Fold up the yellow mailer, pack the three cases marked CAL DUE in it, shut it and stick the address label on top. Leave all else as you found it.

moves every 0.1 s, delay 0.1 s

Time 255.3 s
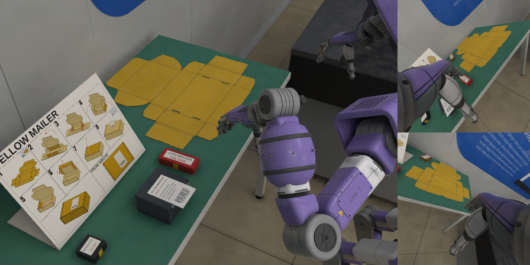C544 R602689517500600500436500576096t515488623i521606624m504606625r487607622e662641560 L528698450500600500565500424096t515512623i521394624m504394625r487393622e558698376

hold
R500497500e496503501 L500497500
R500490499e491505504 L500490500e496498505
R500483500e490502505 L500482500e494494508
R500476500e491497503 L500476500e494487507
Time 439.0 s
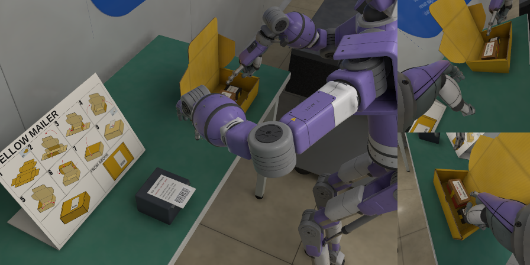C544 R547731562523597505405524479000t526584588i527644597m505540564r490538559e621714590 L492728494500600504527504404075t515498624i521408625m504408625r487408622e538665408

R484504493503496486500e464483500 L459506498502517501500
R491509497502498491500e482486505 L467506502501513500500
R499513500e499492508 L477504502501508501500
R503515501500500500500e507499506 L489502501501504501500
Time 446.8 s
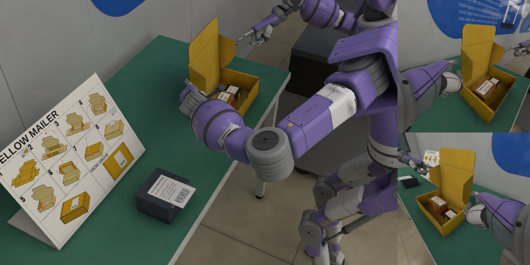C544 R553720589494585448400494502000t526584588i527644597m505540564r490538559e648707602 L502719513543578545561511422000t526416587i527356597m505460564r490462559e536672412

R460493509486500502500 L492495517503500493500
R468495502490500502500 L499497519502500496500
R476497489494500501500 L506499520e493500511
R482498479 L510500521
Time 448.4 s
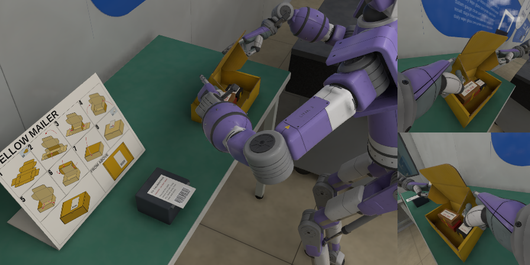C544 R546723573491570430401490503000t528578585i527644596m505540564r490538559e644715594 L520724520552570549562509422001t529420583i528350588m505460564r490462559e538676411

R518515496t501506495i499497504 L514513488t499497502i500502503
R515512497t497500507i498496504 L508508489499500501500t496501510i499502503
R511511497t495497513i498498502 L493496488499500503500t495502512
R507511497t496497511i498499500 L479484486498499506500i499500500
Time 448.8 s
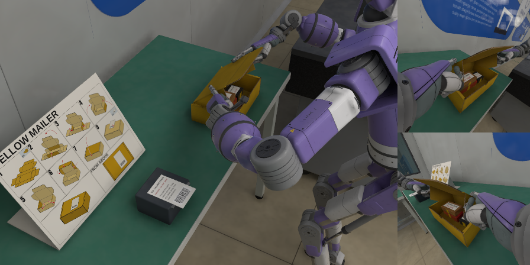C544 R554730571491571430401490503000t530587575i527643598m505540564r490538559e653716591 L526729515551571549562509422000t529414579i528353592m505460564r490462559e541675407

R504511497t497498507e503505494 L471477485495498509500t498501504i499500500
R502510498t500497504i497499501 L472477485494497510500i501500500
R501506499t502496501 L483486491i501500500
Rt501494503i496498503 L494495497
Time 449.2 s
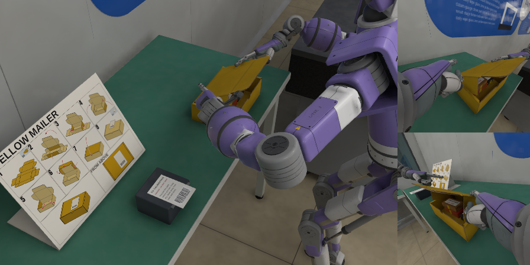C544 R556734570491570429401490503000t526584586i527644596m505540564r490538559e655717589 L515721509541579545563512423000t526416587i527354594m505460564r490462559e542669404

Rt500493503i495496505
Rt500495502 L500500500i499500500
Rt501499498i495495506
Rt501505496i496496505
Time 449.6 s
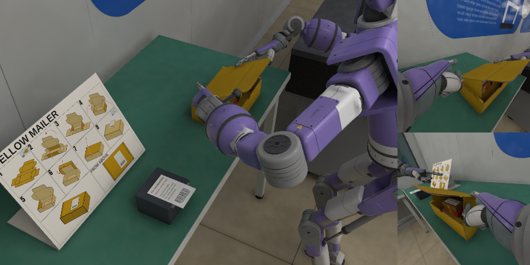C544 R556734570491570430401490503000t527577588i526644597m505540564r490538559e655717588 L513720508540580545563512423000t526416587i527354595m505460564r490462559e543668403

Rt499506497i498496505
Rt500507497i499497503
R500499501t502506495i501500500 L498499499499500501500t495522523i497525521m500501525r500502523
R501492504500501498500t504505493i502504494 L494496497498500504500t489565537i495552530m499466559r498473557
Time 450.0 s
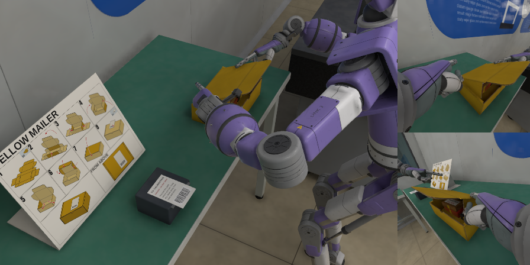C544 R556734570491570430401490503000t527582585i525642599m505540564r490538559e655717589 L513720508540580545563512423000t526416587i526355595m505460564r490462559e543668403

R504486509501501499500t502502498i503504494 L489491495496500506500t490570532i495544524m499455555r498447558
R509487517506500501500t498499504i502504494 L484485495494499509500t492555515i497527509
R512492521509499501500t496497507i500500499 L482482497493499511500t498529502i499511501m500479506
R507496513506499501500i498495506 L490489499t500513500m500488502r500490500
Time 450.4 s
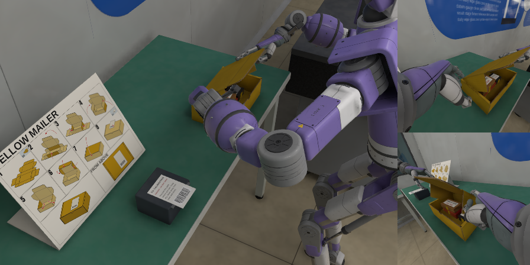C544 R558730574490573433401490503000t530586581i529647591m505540564r490538559e657715592 L508716506532586540562513423056t515483625i521404625m504422623r488419621e542666403

R502499504t498499503i496491510
Ri498496505 L500500500
Rt499500501i500499502
R501500501501500500500i501498503 L500499501
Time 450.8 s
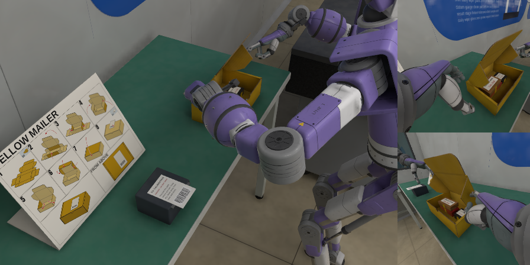C544 R560729578490577437401489502000t526584587i525641598m505540564r490538559e659713593 L505713505527589537562514423071t515496625i521410625m504410625r488410621e542665403

R507500511506498501500i502498503 L496490508498499505500
R515501522513497503500i501501499 L492479518495499510500
R518506521516495505500i500503497 L491470527494498512500
R517511513515493506500 L491468532494497512500
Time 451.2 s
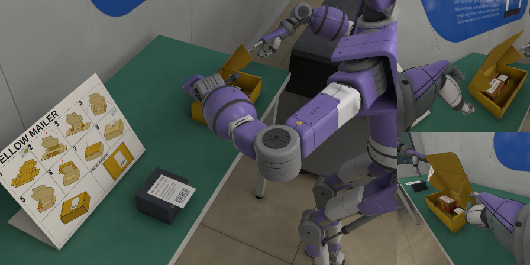C544 R563729583489582444401486498000t526584587i527640600m505540564r490538559e662710595 L503709509520592534561516422071t515496625i521410625m504410625r488410621e539665406

R516515505515492507500i500501498 L491466535494497513500
R515518500515491508500 L491467535494497513500
R513518498514491509500 L492467535495498513500
R509517497513491509500 L494469535495498513500
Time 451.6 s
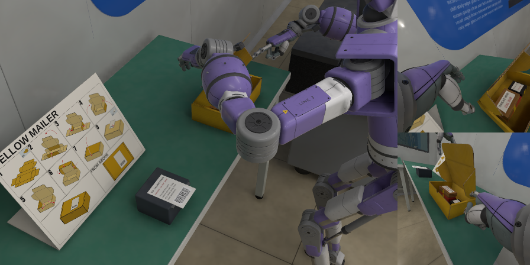C544 R570736587485592463404478483000t526584587i527643597m505540564r490538559e670709592 L498695523501597526561520424071t515496625i521410625m504410625r488410621e529663419

R500517494512490509500 L502477536496498510500e483488540
R490518490511489509500 L511485537497498507500
R481516489510490509500 L519493537499499504500
R476515489508490508500 L526499538
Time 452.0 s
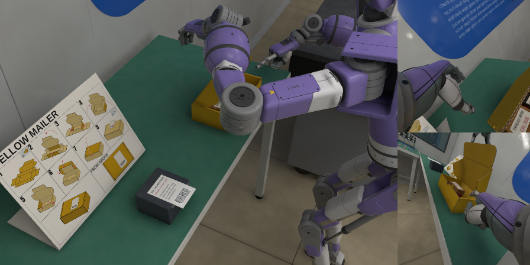C544 R570744585476595477412469463000t526584587i527643597m505540564r490538559e672711588 L498684539486597520560524424071t515496625i521410625m504410625r488410621e522659437

R474511498505493505500 L529502536501500501500
R473508507502496502500 L529502537e496500538
R478508509500497501500 L528502536501501501500e498499538
R485510507 L525502532e500500535
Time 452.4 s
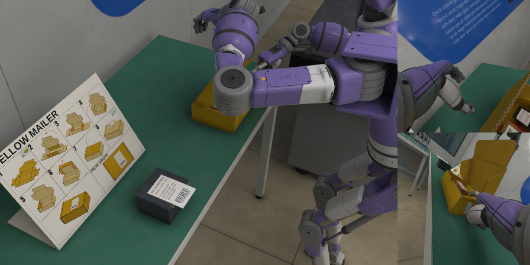C544 R559749584471594482420466451000t526584587i527643597m505540564r490538559e661716588 L510684556484597520560526424071t515496625i521410625m504410625r488410621e519660454

R492513503 L519502523501500501500e501501527
R497514501i499500501 L512500515
R500512500i498496506 L506500508
R501508501501500498500i497496506
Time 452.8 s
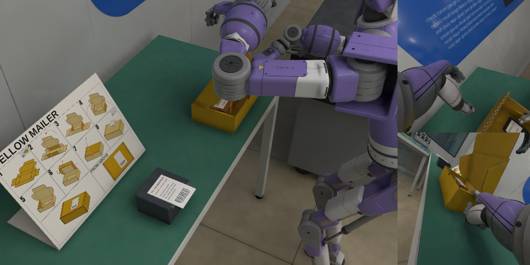C544 R554753585470593481421464450000t526584587i528648591m505540564r490538559e656718588 L519685567483596521559528424071t515496625i521410625m504410625r488410621e519660467

hold
Ri496491511
Ri496490513 L501500500
L506503498
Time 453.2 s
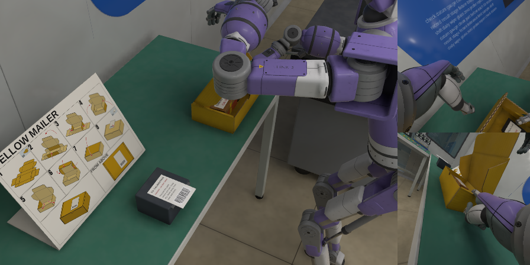C544 R554754585469593480422463450000t526584587i527650588m505540564r490538559e656718587 L519685567483596521559528424071t515496625i521410625m504410625r488410621e519660467

Ri498490512 L511508494
L519514489
Ri499489512 L525518486499499499500
Ri500491511 L525521487497499497500e501507499
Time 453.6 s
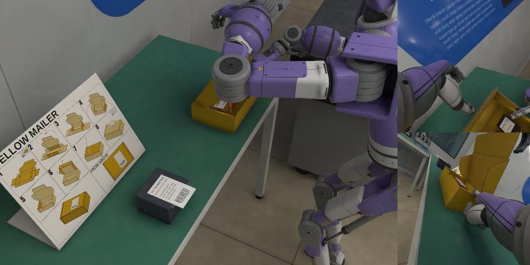C544 R554754585469593480422463450000t526584587i527648591m505540564r490538559e656718587 L525688564483596522559528424071t515496625i521410625m504410625r488410621e519662466

Ri501493509 L523523490495500496500
Ri501496506 L518525492495500496500
Ri499496506 L515530494494500495500t501503499
Ri497496506 L509535497492500494500
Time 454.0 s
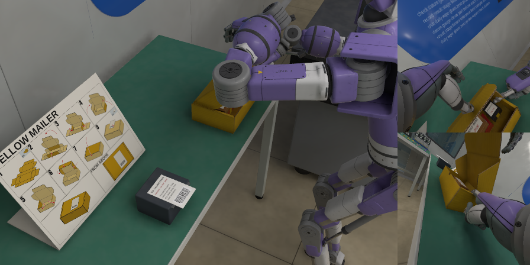C544 R554754585469593480422463450000t526584587i529647591m505540564r490538559e656718587 L535697559487598517561521424068t514493625i521410625m504410625r488410621e520666466

Ri494495507 L501537501491501494500t502507500
Ri492494509 L493533505491501493500t503509500e502508506
Ri491492510 L485527509491500492500t502507500e502503509
Ri491490512 L480522511490499492500
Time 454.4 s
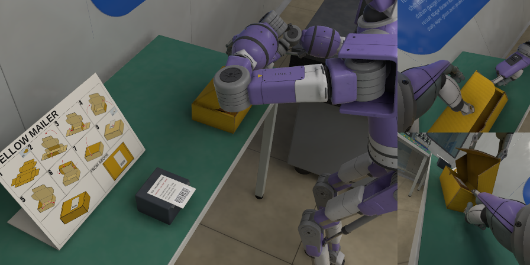C544 R554754585469593480422464450000t526584587i528649589m505540564r490538559e656718587 L537711559497600504562505422073t515498624i521410625m504410625r488410621e521671469

Ri492490512 L480517512490500492500t500499500
Ri495489512 L485511509493500494500t499497500
Ri498489512 L492504505t498497501r500501500
Ri503489512 L502494498504500503500t497491501i500504500m500502500r500506500
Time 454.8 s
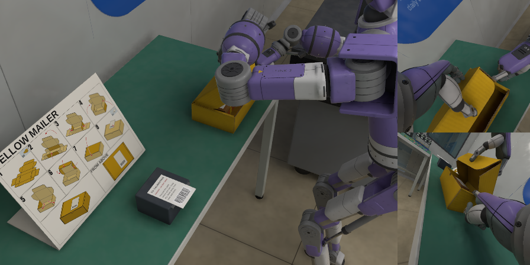C544 R554754585469593481422463449000t526584587i522647591m505540564r490538559e656718587 L531718562509599490562486422078t518503624i521410625m504410625r488410621e522671475

Ri507491510 L511484493509500508500t497488501i500505500
Ri509493508 L512476492510500508500
R502507500i509495506 L508472494508500506500t499491500i500503500m500502499r500502500
R504500499 L503474497505500504500t499493500i500503500m500503500r500503500e497486495
